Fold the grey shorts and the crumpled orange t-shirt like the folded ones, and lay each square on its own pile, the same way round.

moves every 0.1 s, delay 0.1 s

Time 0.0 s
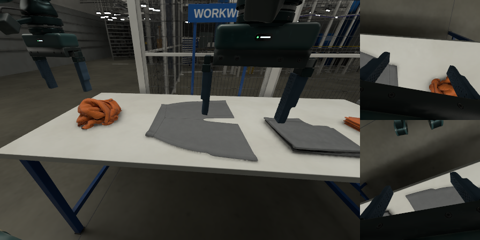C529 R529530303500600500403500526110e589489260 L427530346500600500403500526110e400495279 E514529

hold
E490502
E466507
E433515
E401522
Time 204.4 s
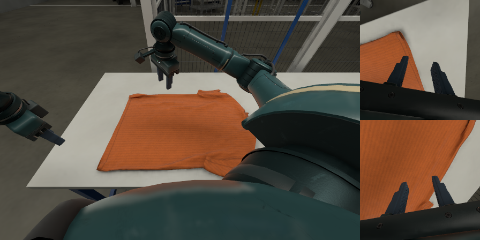C548 R488585374493598520438480576045e559557342 L410588310500598518414491550044e382537230 E463548

B502498482
B503497469
B505496457
B506495447
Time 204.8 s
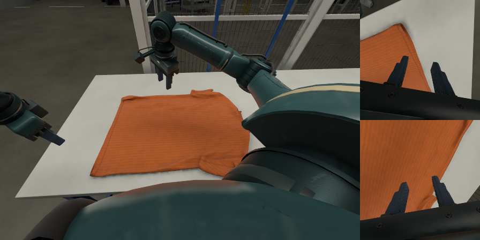C548 R488585374493598520438480576045e557557342 L410588310500598518414491550044e382537228 E463548

R500500500500499500500 B507494438
B508494431
B508493427
B508493426
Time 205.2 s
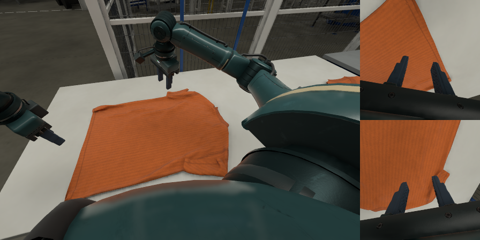C548 R488585373493598520437480575045e556557343 L410588310500598517414491550044e382537226 E463548

B508493426
B508493429
R500500500 B507494434
B506495442
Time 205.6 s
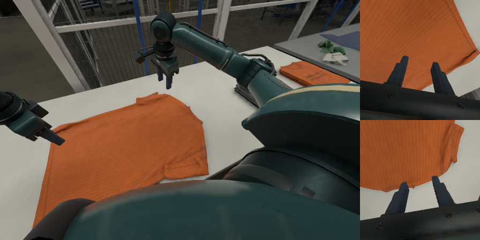C548 R488585373493598520437480575045e556557342 L410588309500598517414491550044e382537226 E463548

B505495451
B504496461
B503498473
B502499486
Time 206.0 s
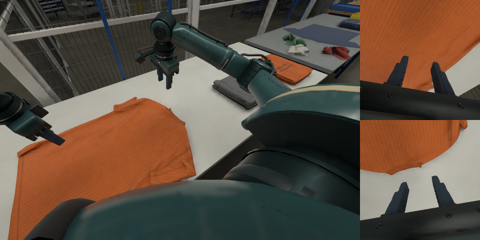C548 R488585373493598519437480575045e558557342 L410588309500598517414491550044e382537229 E463548

hold
hold
hold
hold
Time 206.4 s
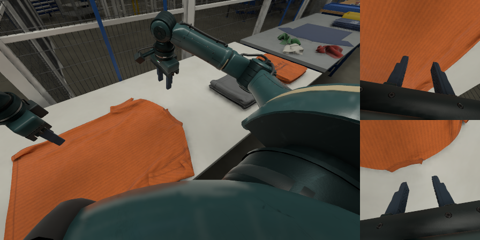C548 R488585374493598520437480575045e559557342 L410588310500598517414491550044e382537230 E463548

hold
E508500
E532500
E565500
E594500
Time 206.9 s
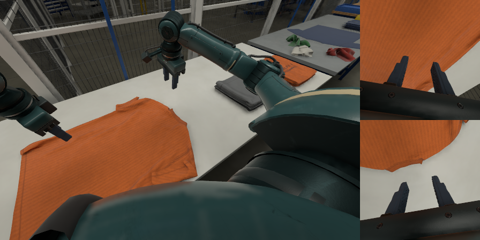C548 R499585374494598520443480580045e567557337 L416588316502598517418491556044e382537239 E467548

E610500
E606500
E583500
E549500
